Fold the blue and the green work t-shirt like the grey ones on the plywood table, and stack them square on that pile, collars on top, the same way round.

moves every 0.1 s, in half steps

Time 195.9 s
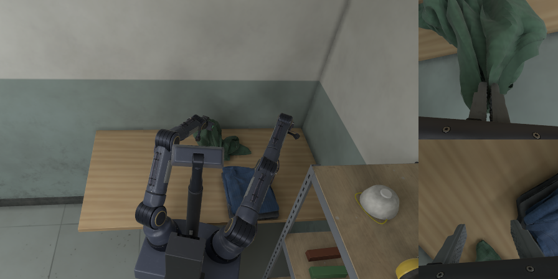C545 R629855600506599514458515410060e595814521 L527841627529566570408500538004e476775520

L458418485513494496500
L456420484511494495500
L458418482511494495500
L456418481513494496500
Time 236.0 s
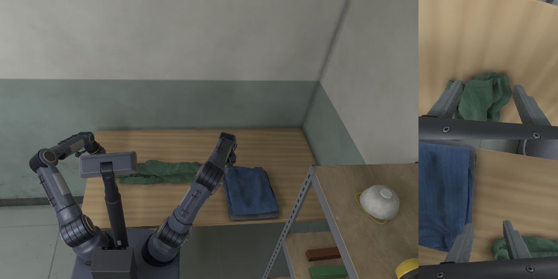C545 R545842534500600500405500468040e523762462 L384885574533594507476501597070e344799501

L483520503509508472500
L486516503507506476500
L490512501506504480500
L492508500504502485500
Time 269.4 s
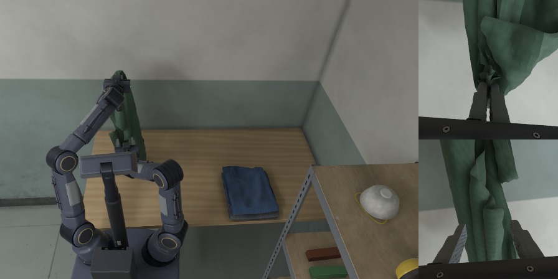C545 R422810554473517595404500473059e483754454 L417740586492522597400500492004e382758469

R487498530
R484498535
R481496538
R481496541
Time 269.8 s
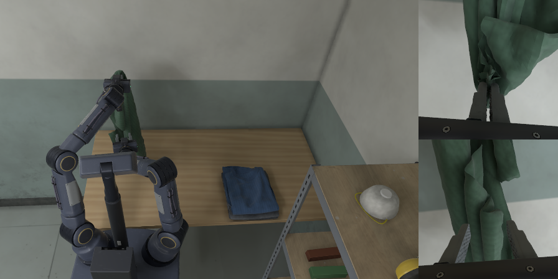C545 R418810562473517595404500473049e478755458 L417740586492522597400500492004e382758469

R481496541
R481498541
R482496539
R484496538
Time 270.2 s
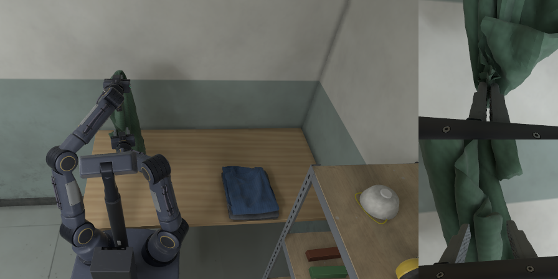C545 R414809571473517595404500473049e471757463 L417740586492522597400500492004e382758469

R484496532
R488498525
R491498517
R497496508
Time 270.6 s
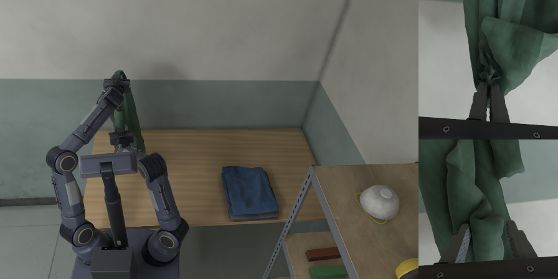C545 R411809577473517595404500473049e467759467 L417740586492522597400500492004e382758469

hold
R501498499
hold
hold
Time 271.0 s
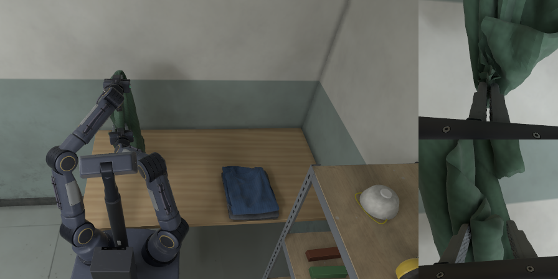C545 R411809577473517595404500473049e467759467 L417740586492522597400500492004e382758469

hold
hold
R503498497
hold
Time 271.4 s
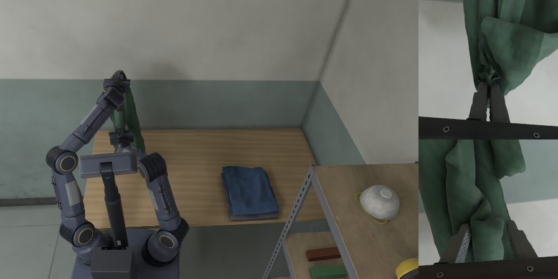C545 R411809577473517595404500473049e467759467 L417740586492522597400500492004e382758469

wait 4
R500498497500500500460
R500498497500500500460
R501498499501500499460
hold
hold
R501498496501500501466
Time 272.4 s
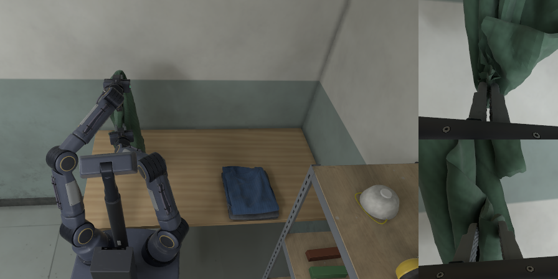C545 R411809577473517595404501473019e467759467 L417740586492522597400500492004e382758469

hold
hold
hold
hold
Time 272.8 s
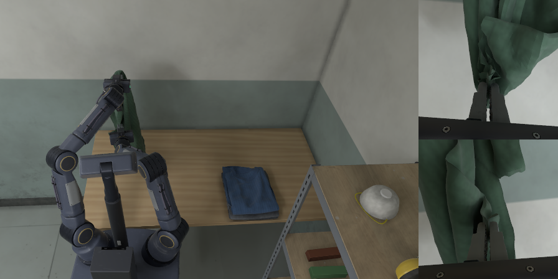C545 R411809577473516595404500473004e467759467 L417740586492522597400500492004e382758469

hold
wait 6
R517492497500498500500 L494496497
R534486495 L487496496
R551476495499498501500 L480496494
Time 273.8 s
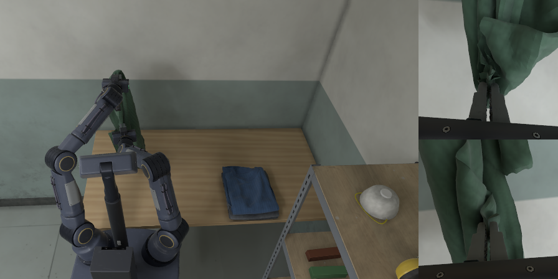C545 R416808576472516595404500472004e471758467 L415740585492522597400500492004e381758468

R561470494499498501500 L476494493503500500500
R571462493500496500500 L470492493
R574454493 L469490494
R574448498501496501500 L469490494
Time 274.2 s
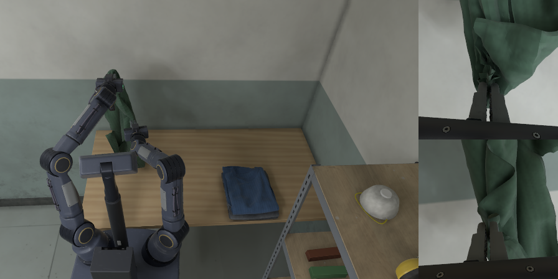C545 R431799576470516594405500469004e486755462 L409738585492521597400500492004e377758466

R569444500501496501500 L468488492503500500500
R564438502500496500500 L470488493
R557432504500496500500 L472486491503498500500
R555428505501496501500 L475484491504498501500
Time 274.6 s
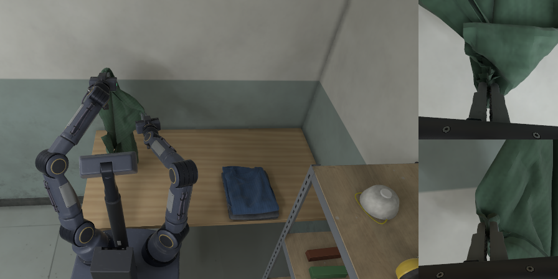C545 R444786577467516593406500466004e498754456 L402736584492519598400500492004e374758463

R554424504503496500500 L476484490506500500500
R548422504503496500500 L478482488
R542418503 L479482487503500500500
R535418502501498501500 L483482488503500500500
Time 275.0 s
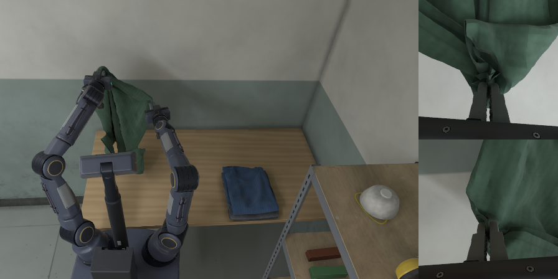C545 R454769578464515592407500464004e499754450 L398733582492517598400500492004e372757461

R533414502504498501500 L483480488506500500500
R528412503 L486478488
R521412502504500501500 L490480490503498500500
R513408502 L490480490503498500500
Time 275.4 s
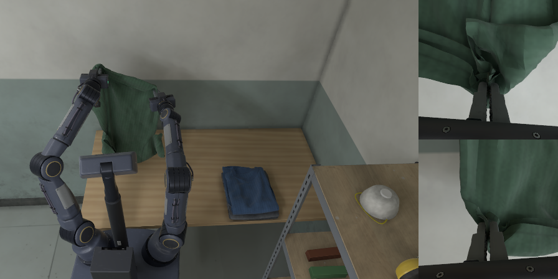C545 R459751579463512592407500463004e493753448 L395729580492515599400500492004e371757459

R511408503504500501500 L490480490
R508408503504500501500 L492478489503500500500
R507410504504500501500 L494480491503500500500
R506416506504500501500 L496480490503500500500
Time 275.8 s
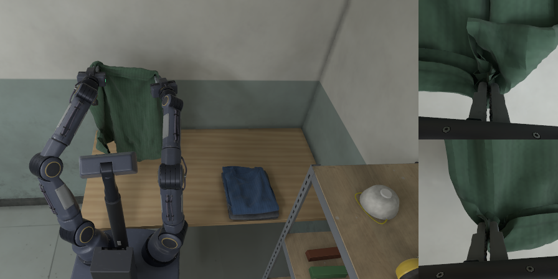C545 R460732581463510592407500463004e486754452 L393725578492513599400500492004e370757459

R503422506506500503500 L497482491
R501438504 L500484492503500500500
R500454500 L502488493
R501474499 L501492496
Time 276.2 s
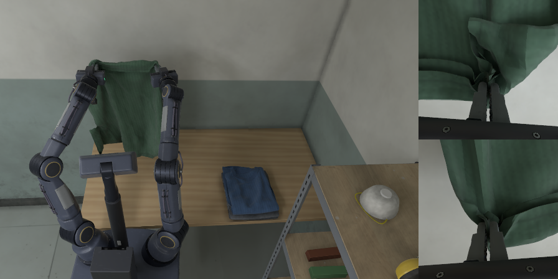C545 R461720582463508593407500463004e482755459 L393722578492512599400500492004e371757459

hold
R500498497
hold
hold
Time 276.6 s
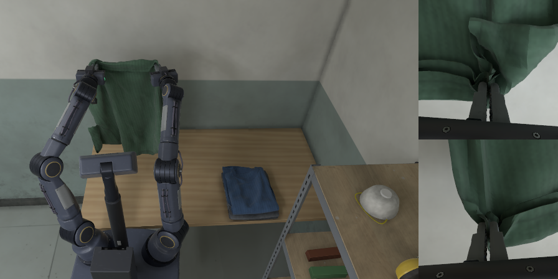C545 R460720582463508593407500463004e482755460 L393722578492512599400500492004e371757459

hold
hold
hold
L501498496
